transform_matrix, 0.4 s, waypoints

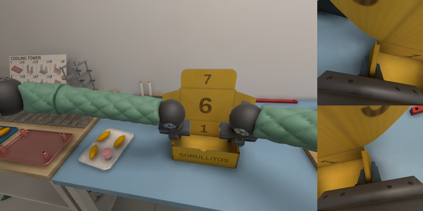R 813 -232 830, 50 3 -86, 7 -100 0, 9. L 796 -22 826, 47 4 -88, 7 -100 0, 9. Camera 304 -143 1310, 78 30 -55, 30 -95 -9
right matrix: 0.863 0.069 0.501 0.813 0.061 -0.998 0.033 -0.232 0.502 0.002 -0.865 0.830; gripper: 0.009
left matrix: 0.879 0.074 0.470 0.796 0.065 -0.997 0.036 -0.022 0.472 -0.001 -0.882 0.826; gripper: 0.009

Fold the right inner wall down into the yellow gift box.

right matrix: 0.862 0.078 0.501 0.815 0.067 -0.997 0.040 -0.232 0.503 -0.001 -0.864 0.805; gripper: 0.008
left matrix: 0.862 0.079 0.501 0.798 0.067 -0.997 0.042 -0.022 0.503 -0.002 -0.864 0.814; gripper: 0.007
